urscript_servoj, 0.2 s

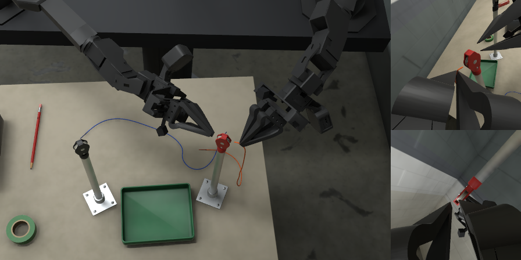R joints 44 51 45 -39 -15 -15, 592 85 300, 60 79 11, -42 43 -80, 12. L joints 23 23 70 38 34 92, 614 157 300, 60 -63 -49, -76 -26 -59, 1. Camera 1031 22 1178, -45 4 -89, 1 100 4
servoj([0.7655, 0.8828, 0.7767, -0.6742, -0.2542, -0.2646]) # right
rq_move(209) # right
servoj([0.4032, 0.3931, 1.2297, 0.6627, 0.5989, 1.6119]) # left
rq_move(250) # left

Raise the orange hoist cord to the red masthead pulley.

servoj([0.4009, 0.3931, 1.2297, 0.6585, 0.6051, 1.6134]) # left
rq_move(253) # left
